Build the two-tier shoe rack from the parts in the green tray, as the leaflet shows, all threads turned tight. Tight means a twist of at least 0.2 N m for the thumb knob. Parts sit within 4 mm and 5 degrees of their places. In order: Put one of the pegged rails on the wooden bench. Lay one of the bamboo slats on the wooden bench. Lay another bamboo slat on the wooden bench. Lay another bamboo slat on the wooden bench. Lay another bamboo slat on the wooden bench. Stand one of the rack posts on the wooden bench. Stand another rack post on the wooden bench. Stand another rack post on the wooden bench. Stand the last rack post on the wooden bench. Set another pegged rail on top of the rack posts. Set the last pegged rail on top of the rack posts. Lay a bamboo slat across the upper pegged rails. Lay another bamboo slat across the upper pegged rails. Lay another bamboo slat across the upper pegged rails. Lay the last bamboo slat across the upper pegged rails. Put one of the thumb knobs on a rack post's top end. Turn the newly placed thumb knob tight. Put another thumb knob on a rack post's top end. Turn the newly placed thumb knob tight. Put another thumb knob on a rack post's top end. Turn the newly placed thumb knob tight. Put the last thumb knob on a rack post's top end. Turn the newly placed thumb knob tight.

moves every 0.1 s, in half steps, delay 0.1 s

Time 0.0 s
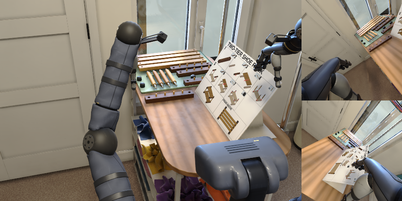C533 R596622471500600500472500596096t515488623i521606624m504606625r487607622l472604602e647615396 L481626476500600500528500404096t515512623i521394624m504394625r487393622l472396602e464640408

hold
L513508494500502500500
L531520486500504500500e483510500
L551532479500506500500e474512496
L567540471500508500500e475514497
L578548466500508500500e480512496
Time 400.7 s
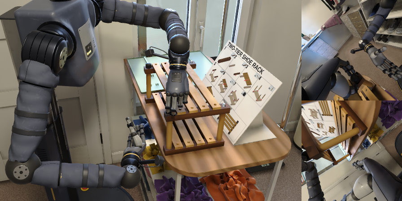C533 R484670469480444580531574560096t515488623i521606624m504606625r487607622l472604602e408658403 L516652467500600501503499600031t514477624i524430625m506430625r490460566l479461559e517609570

L501496498499440497500t501495500i500504500m500505500
L500500496500476500500i500504500m500505500
L501502498t500496500i500505500m500505500
Lt500501500i500502500m500505500
Li500499500m500505500
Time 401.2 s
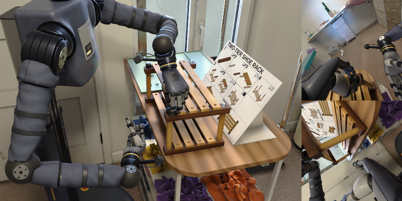C533 R484670469480444580531574560096t515488623i521606624m504606625r487607622l472604602e408658403 L516652467500600500459500591022t515473624i524434625m506436625r490460566l479461559e516614569

Lm500503500
Lt501487497i499507498m500505497r500500499l500500499
Lt502475493i498513497m500509495r500500497l500500497
Lt502482495i499509498m500507496
L499500502500502500500t502481494i499509497m499508496r500500497l501500497
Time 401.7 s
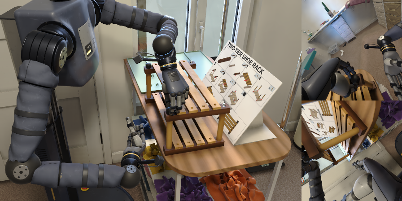C533 R484670469480444580531574560096t515488623i521606624m504606625r487607622l472604602e408658403 L516652467500600500460500592018t515471624i524436625m506440625r490460565l479461558e516614569

L499502502500514500500t503478492i498512496m499510495r500500497
L500504500500530500500t503477492i498513496m499511495r500500497l501499498
L500504500500536500500r500500497l500500498
L500504500500536500500t502476491i498514495r500500497l500500498
L500504500500534500500t502473490i497516495m500512495l500500498
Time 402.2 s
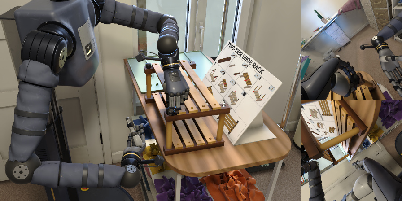C533 R484670469480444580531574560096t515488623i521606624m504606625r487607622l472604602e408658403 L516652467500600500476500597017t516470624i524435625m505440624r491460560l479460554e516613570

L500502500500534500500t502470488i497518494m500514494r500499498l500499498
L500502500500532500500t502469486i497519493m500514493
L500502500499530502500r499499499l500499499
L499502502499530502500r499499499l500499499
L499502502500528500500
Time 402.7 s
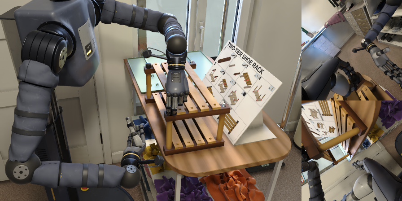C533 R484670469480444580531574560096t515488623i521606624m504606625r487607622l472604602e408658403 L517652467500600500506500600016t516469624i523435625m506440625r490459558l479459552e516612570

L500502500500526500500
L500502500500524500500t500469487i498519493r500499499
L500502500500524500500
L500502500500522500500
L500502500500520500500
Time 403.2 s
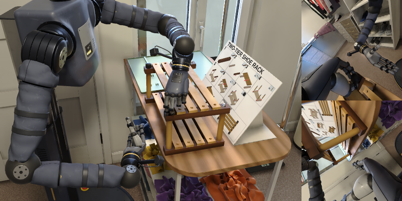C533 R484670469480444580531574560096t515488623i521606624m504606625r487607622l472604602e408658403 L517652467500600500530500596016t517469624i523435625m506441624r490458556l478458551e517612568

L499502502502518501500
L499502502502512501500
hold
Lt498469487m500513494r500499499
hold
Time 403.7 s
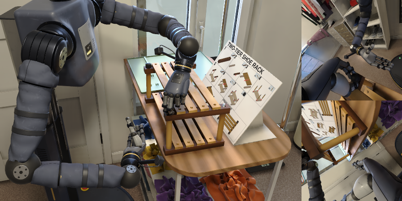C533 R484670469480444580531574560096t515488623i521606624m504606625r487607622l472604602e408658403 L517652467500600500541500591016t518470624i523435625m506441624r490458556l478458551e517612565

Lt498471489i498518494m499512495
L500502500500492500500t498485496i499509498m499506498
L500500500500476500500t500499500i499500500m499500500r500501500
L499498502500476500500t501501500i499499500m501499500e500492515
L499500502500488500500t501502500i500497500m501497500
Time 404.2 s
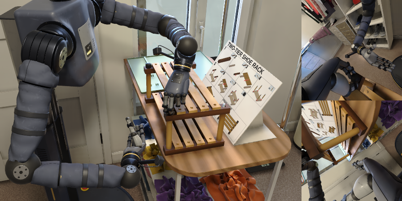C533 R484670469480444580531574560096t515488623i521606624m504606625r487607622l472604602e408658403 L516652467500600500534500594018t517471624i524434626m505440625r490458556l478458551e517612567

Lt501503499i500497499m500497499
Lt500505500i500495500m500492500r500501502l500501501
Lt499504500i500496500m500491500r500501504l501503503
Lt498503500i500499500m500494500r500501507l500502505
Lt498502501i500501500
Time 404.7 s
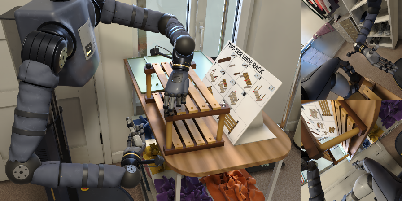C533 R484670469480444580531574560096t515488623i521606624m504606625r487607622l472604602e408658403 L516652467500600500529500596030t517475624i523428626m506431625r490459558l478460552e517611568

Lt498501501m500500501r500501503l500500502
Lt498501501r500500502l501500502
Lt497501500r500500502
Li500501500m500501500r500500502l500500502
L502500501500476500500r500500502l500500502
L500500500500440500500e495508519
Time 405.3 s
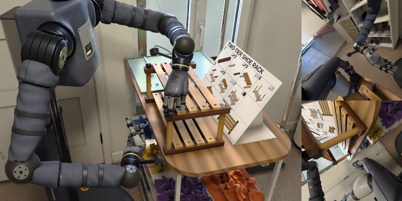C533 R484670469480444580531574560096t515488623i521606624m504606625r487607622l472604602e408658403 L516652467500600500527500596031t515476624i523430626m506430626r490460565l479461558e517611568

L499500502500416500500e489526517
L497498501500408500500t501500500l500500501
L499498497498428499500t501495500i500506500m500506500
L500498496498464499500
Lt501495500i500506500m500506500
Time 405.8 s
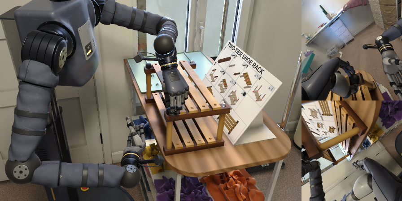C533 R483670469479444580531574560096t515488623i521606624m504606625r487607622l472604602e408658403 L516652467500600499461501592026t514474624i523433626m506433626r490460566l479461560e515616570

Lt500495500i500501500m500506500
Lt501500500m500506500
Lm500503499
Lt501486496i499510497m500506496r500500499l500500499
Lt502474492i498514496m500510495r500500497l501500497
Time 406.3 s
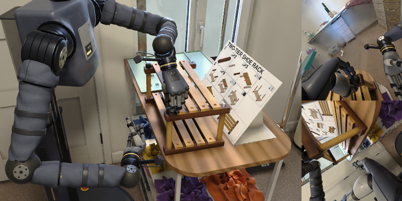C533 R484670469480444580531574560096t515488623i521606624m504606625r487607622l472604602e408658403 L516651467500600499460500592022t515474625i524435626m506439626r490460566l478461560e515616569

L499502502500508500500t502476492i499512496m500509496
L499504502500524500500t503475491i498514496m499510496r500500497l501499497
L499504502500534500500t503475491m499511495r500500497l501500497
L500504500500536500500t502474490i497516495m499511495r500500497l500500498
L500504500500536500500t501471488i497519493m500512494r500500497l500500498
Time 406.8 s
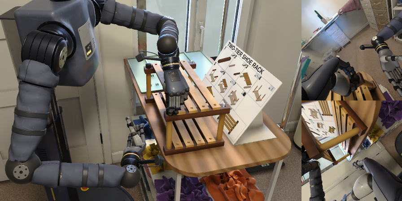C533 R484670469480444580531574560096t515488623i521606624m504606625r487607622l472604602e408658403 L516652467500600500477500597017t517470624i524435626m506440625r491460561l479461555e515615570

L498502499500534500500t500468486i497521492m500513494r500500497l500500498
L498502499500534500500t499467486l500499498
L498502499500532500500t498467486r499499498l500499498
L500502500500530500500t497467485
L500502500500530500500
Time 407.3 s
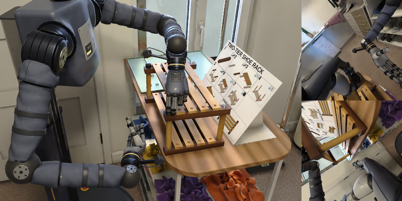C533 R484670469480444580531574560096t515488623i521606624m504606625r487607622l472604602e408658403 L516652467500600500506500600016t520470624i522435626m506442624r490460558l479460552e516613570

L498502499500528500500t495467485r500499499l500499499
L498502499500526500500
L499502502502524501500
L499502502502524501500t493468486m499511495r500498499
L498502499500522500500
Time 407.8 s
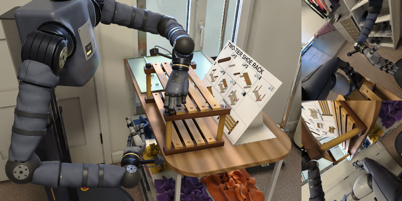C533 R484670469480444580531574560096t515488623i521606624m504606625r487607622l472604602e408658403 L517652467500600500529500596016t520469624i522435626m506442624r490459557l478459551e516613568

L498502499500520500500
L499502502500516500500t492468486i499522492m500509496
hold
L498502499500504500500
Lt491468485i498521492
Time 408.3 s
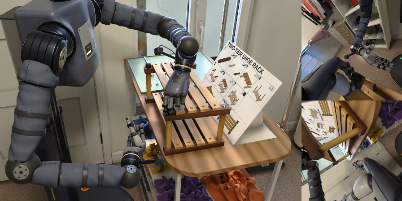C533 R484670469480444580531574560096t515488623i521606624m504606625r487607622l472604602e408658403 L517652467500600500540500591015t520470624i523435626m506443624r490457556l478459551e516614565

hold
L499502502502490501500t497479492i498514495m500506497
L499502502502456501500t498495499i499504499m500502499
L497500501500428500500t501500500i500499500m500499500e491514529
L497498501498444499500t501501500i500498500m500499500
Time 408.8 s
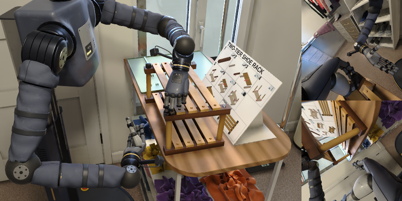C533 R484670469480444580531574560096t515488623i521606624m504606625r487607622l472604602e408658403 L517652467500600501520500598018t518471624i524435626m506441625r490457556l478459551e516613567

Lt502502499i500496500m500498499
L500500500500496500500t502503499i499496500m500497499
Lt500506500i500495500m500491500r500501502l501502502
Lt497504501i500498500m500489501r500502506l500502505
L499498502500496500500t497501501i500501500m500493501r500501504l500502505e496512499
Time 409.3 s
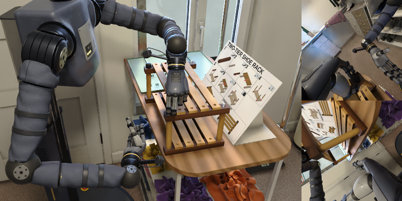C533 R484670469480444580531574560096t515488623i521606624m504606625r487607622l472604602e408658403 L516652467500600500503500600030t519477624i524429626m507433625r490458557l479460552e515616570

L498500499500460500500t497499500m500499500r500501502e480552490
L498500499503420499500t498497500i500503500r500501506l501500504e461594474
L500498500501428498500t499494500i500506500m500505500
L501496498498466499500i500506499r500500504e484530485
Lt500495500i500502499m500505500l500500501
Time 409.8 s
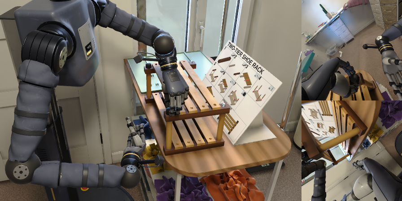C533 R483670469479444580531574560096t515488623i521606624m504606625r487607622l472604602e408658403 L516652467500600500461500592026t515473625i524433626m507432625r490460566l479461559e510629566

Lt500501500m500505500
Lt500501500m500505500
L499500502i500499500m500505500
Lm500505500
Lt501490497i499503499m499504498r500500499
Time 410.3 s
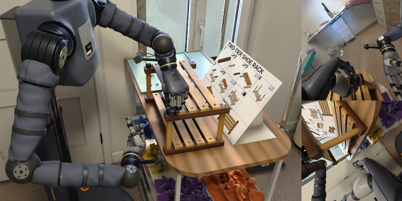C533 R484670469480444580531574560096t515488623i521606624m504606625r487607622l472604602e408658403 L516652467500600500460500592023t515474625i524433625m507438626r490460566l479461560e509630566

Lt502480494i499509498m499507496r500500497l500500498
Lt501482495i499507498l501500497
L500502500500508500500t502483495i499508498m500508496r500500497
L500504500500520500500t502480494i499510498m500510496r500500497l501499497
L500504500500528500500t503477492i499511497m500511495r500500497
L500502500500528500500t502475491i498513496m499512495r500500497l500500498
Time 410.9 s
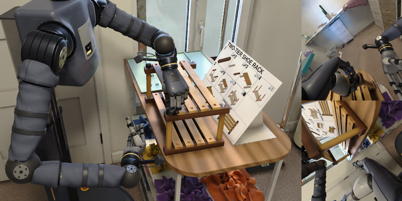C533 R484670469480444580531574560096t515488623i521606624m504606625r487607622l472604602e408658403 L516652467500600500467500594018t515470624i524434625m506439625r490460562l479461556e509629566

L498502499500528500500t501472489i498515495m499513494r500500497l500500498
L498502499500528500500t501469487i498517494m499514493l500500498
L498502499500526500500m500512494r499499498l500499498
L500502500500524500500t499469486
L498502499500524500500r500499498l500499499
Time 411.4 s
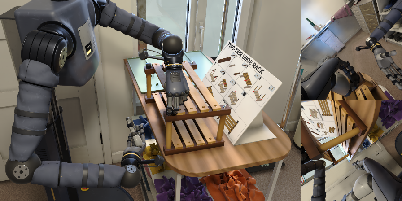C533 R484670469480444580531574560096t515488623i521606624m504606625r487607622l472604602e408658403 L516652467500600500491500600015t519469624i524434625m505442624r490460558l479460553e510627567

L498502499500522500500
L498500499500522500500t495470487i497519493r500499499l500499499
L498500499500520500500
L496500499500520500500
L498500499500518500500t497471487m500508496r500498499
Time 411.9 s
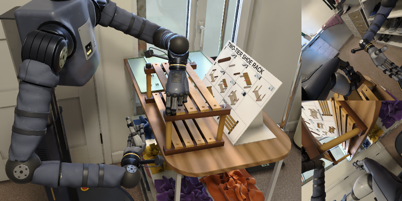C533 R484670469480444580531574560096t515488623i521606624m504606625r487607622l472604602e408658403 L517652467500600500511500599014t518468623i522434625m506444623r490458556l478458551e511626566

L497500501500518500500
L499498502500516500500t496471487m500506497
L499498502500510500500
hold
hold
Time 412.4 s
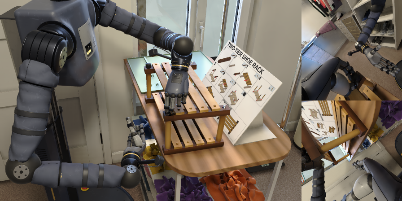C533 R484670469480444580531574560096t515488623i521606624m504606625r487607622l472604602e408658403 L516652467500600500524500597013t518468623i522434625m506445623r490457556l478458551e512625565

L498500499500502500500t495471487m499505498
Lt495470487i499521493m499507498
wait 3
Lt495470487i498523492m500503499
hold
hold
L500500500
hold
hold
Lt494471486m501503498
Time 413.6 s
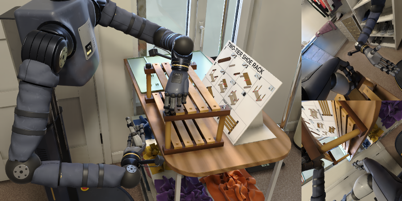C533 R484670469480444580531574560096t515488623i521606624m504606625r487607622l472604602e408658403 L517652467500600500524500597011t517466624i523433625m506448623r490457556l478458551e512625565

hold
Lt493471486i498524491m500502499
Lm500501500
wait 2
L497498501502462501500t494475489i497520493
L497498501502424501500t496489497i498509498m500501500
L498496499498440499500t502501500i499499500m500500499
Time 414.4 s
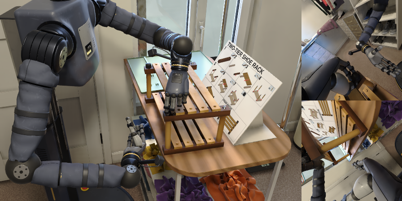C533 R484670469480444580531574560096t515488623i521606624m504606625r487607622l472604602e408658403 L517652467500600500512500599010t515466623i525433625m506447623r490457556l478458551e511626566

L498496499498476499500t505503500i499497500m500500499
Lt505503500i500495500m500498499
Lt504503500i500495500m500497500
Lt502507500i500494500m500486501r500502504l501502502
Lt501508500i499498500m500483501l501503503
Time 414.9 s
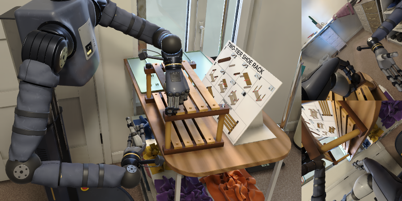C533 R484670469480444580531574560096t515488623i521606624m504606625r487607622l472604602e408658403 L516652467499600500485500599019t515471624i525429625m506444623r490457556l478458551e510627568

Lt499505500i499502500m500482501r500502507l500501504
Lt499501501m500495501r500500504l500501503
Lm500501501r500500504
Lm500504501l500500502
Lr499500502l500500502
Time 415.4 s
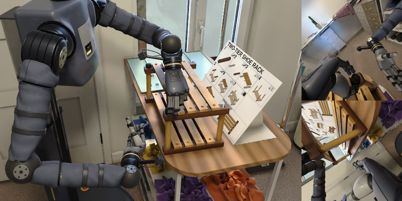C533 R484670469480444580531574560096t515488623i521606624m504606625r487607622l472604602e408658403 L516652467500600500485500599034t515477624i524429625m506427625r490459563l479461556e510627567

L500500500
L500498500r500501501l500500502
L500476500r500501501
L500452504500498500500l501500502
L507436526500490500500r500500501
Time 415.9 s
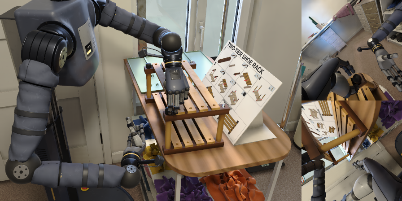C533 R484670469480444580531574560096t515488623i521606624m504606625r487607622l472604602e408658403 L516648467500600500485500599032t515477625i524429625m506430625r490460565l478461559e511626567

L515434553501482498500t500501500i500499500m500498500
L523450582500474500500
L525472600502470501500m500499500
L527486607502470501500
L527490607500470500500
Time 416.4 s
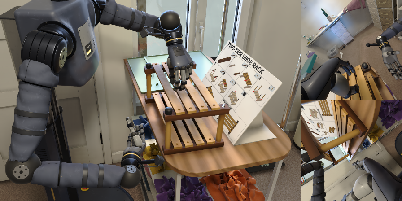C533 R484670469480444580531574560096t515488623i521606624m504606625r487607622l472604602e408658403 L521636486500600500465500594034t515478625i524428625m506428625r490460566l479461560e511620580

L525494606500470500500
L523496606502470501500
L524500608502470501500
L526502609502470501500
L527504607502470501500
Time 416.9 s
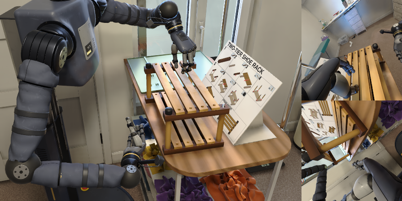C533 R484670469480444580531574560096t515488623i521606624m504606625r487607622l472604602e408658403 L528635515500600500440500580034t515478625i524428625m506428625r490460566l479461560e498617605

L527504605500470500500
L527508605500468500500
L530512604500468500500
L532516603500470500500
L534520604502470501500
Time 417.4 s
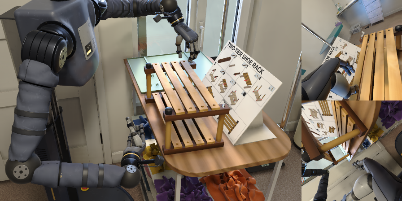C533 R484670469480444580531574560096t515488623i521606624m504606625r487607622l472604602e408658403 L536637544500600499419500559034t515478625i524428625m506428625r490460566l479461560e479610625

L537524603502468501500
L538528599500468500500
L542532596501468498500
L542538594501470498500
L544544590500470500500
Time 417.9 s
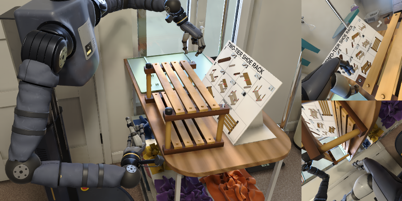C533 R484670469480444580531574560096t515488623i521606624m504606625r487607622l472604602e408658403 L546644571500600500406500534034t515478625i524428625m506428625r490460566l479461560e465601633

L547548587502468501500
L551552583502470501500
L551558578501470498500e511516494
L552562574501470498500e517524490
L551562572501472498500e523532485
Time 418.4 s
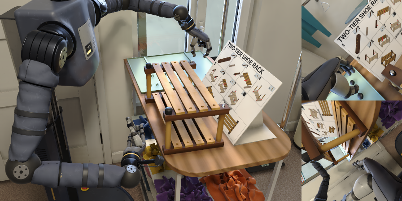C533 R484670469480444580531574560096t515488623i521606624m504606625r487607622l472604602e408658403 L560659594500600500400500506034t515478625i524428625m506428625r490460566l479461560e464603633

L551568567500472500500e527538481
L551572561502472501500
L547570551503476499500
L540566541501480498500
L528558528501484498500
